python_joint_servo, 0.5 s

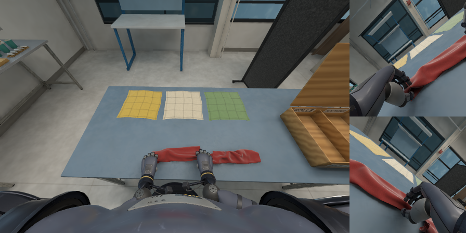R joints -13 39 -60 117 -59 -63 91, 321 -135 28, 43 -1 -90, 90 -1 43, 17, tips 15 31 124, 21 63 126, 4 63 125, -13 63 121, -28 65 109. L joints -31 23 -40 116 -68 -45 79, 306 109 28, 43 -1 -90, -90 1 -43, 16, tips 15 -31 124, 21 -63 126, 4 -63 125, -13 -62 122, -28 -64 109. Torso joints 835. Base. Head 0 54. Camera 123 0 716, 58 0 -81, 0 -100 0
right.servo_j([-0.228, 0.674, -1.052, 2.034, -1.036, -1.099, 1.595])
right.gripper.move(0.017)
right.move_thumb(0.015, 0.031, 0.124)
right.move_index(0.021, 0.063, 0.126)
right.move_middle(0.004, 0.063, 0.125)
right.move_ring(-0.013, 0.063, 0.121)
right.move_little(-0.028, 0.065, 0.109)
left.servo_j([-0.545, 0.405, -0.704, 2.024, -1.179, -0.791, 1.383])
left.gripper.move(0.016)
left.move_thumb(0.015, -0.031, 0.124)
left.move_index(0.021, -0.063, 0.126)
left.move_middle(0.004, -0.063, 0.125)
left.move_ring(-0.013, -0.062, 0.122)
left.move_little(-0.028, -0.064, 0.109)
torso.move(0.835)
base.move(0.000, 0.000, 0.000)
head.move(0.000, 0.948)

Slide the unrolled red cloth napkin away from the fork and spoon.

right.servo_j([-0.221, 0.733, -1.020, 2.153, -0.822, -1.135, 1.462])
right.gripper.move(0.032)
right.move_thumb(0.015, 0.024, 0.124)
right.move_index(0.021, 0.070, 0.125)
right.move_middle(0.004, 0.071, 0.125)
right.move_ring(-0.013, 0.071, 0.121)
right.move_little(-0.028, 0.072, 0.109)
left.servo_j([-0.540, 0.455, -0.689, 2.143, -0.914, -0.874, 1.179])
left.gripper.move(0.032)
left.move_thumb(0.015, -0.023, 0.124)
left.move_index(0.021, -0.070, 0.125)
left.move_middle(0.004, -0.071, 0.125)
left.move_ring(-0.013, -0.071, 0.122)
left.move_little(-0.028, -0.072, 0.109)
base.move(0.000, 0.000, -0.001)
head.move(-0.002, 0.948)
